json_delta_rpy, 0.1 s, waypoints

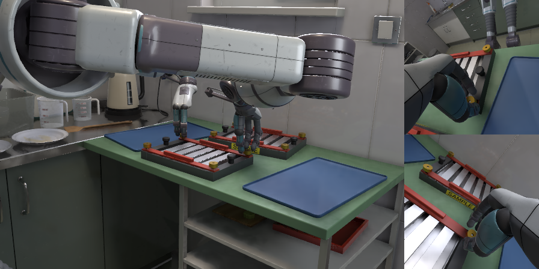R 748 -103 64, 0 0 -100, 98 21 0, 26, tips 24 35 153, 30 80 154, 5 83 155. L 718 182 64, 0 0 -100, 73 69 0, 23, tips 22 -36 153, 30 -75 152, 6 -85 155. Base. Camera -315 -945 477, 69 67 -27, 71 -71 2

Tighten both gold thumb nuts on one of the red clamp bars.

{"right": {"position": {"x": -8.5, "y": -1.7, "z": 25.6}, "rotation": {"roll": -0.1, "pitch": 0.0, "yaw": 0.0}, "grip": 0.28, "thumb": {"thumb_x": -1.9, "thumb_y": -4.3, "thumb_z": 0.0}, "index": {"index_x": 0.0, "index_y": 3.4, "index_z": 0.0}, "middle": {"middle_x": 0.0, "middle_y": 2.6, "middle_z": 0.0}}, "left": {"position": {"x": -7.7, "y": -0.7, "z": 25.9}, "grip": 0.30, "thumb": {"thumb_x": 0.1, "thumb_y": 6.5, "thumb_z": 0.7}, "index": {"index_x": 0.0, "index_y": -10.3, "index_z": 1.4}, "middle": {"middle_x": 0.0, "middle_y": -2.0, "middle_z": -1.0}}}
